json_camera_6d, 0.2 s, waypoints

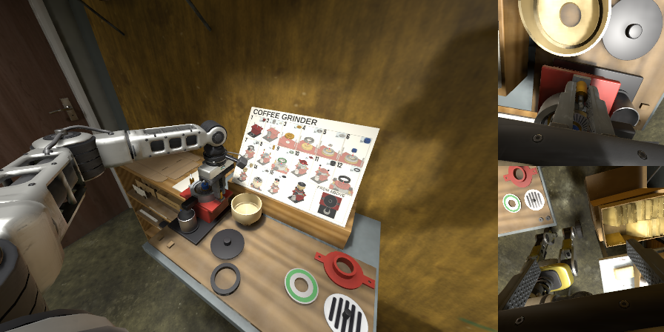R 372 7 -1, 0 84 54, 86 27 -43, 110. L -97 87 614, 0 84 54, -54 46 -71, 15. Base. Camera 547, 0 -84 -54
{"right": {"position": [0.372, 0.007, -0.001], "rotation": [0.506, -0.467, 0.725, 0.863, 0.274, -0.425], "gripper": 0.110}, "left": {"position": [-0.097, 0.087, 0.614], "rotation": [0.842, 0.290, -0.455, -0.539, 0.457, -0.708], "gripper": 0.015}, "base": [0.000, 0.000, 0.000]}

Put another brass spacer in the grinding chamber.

{"right": {"position": [0.372, 0.006, -0.001], "rotation": [0.506, -0.467, 0.725, 0.863, 0.274, -0.425], "gripper": 0.110}, "left": {"position": [-0.097, 0.090, 0.617], "rotation": [0.846, 0.293, -0.446, -0.534, 0.457, -0.712], "gripper": 0.026}, "base": [0.000, 0.000, 0.000]}
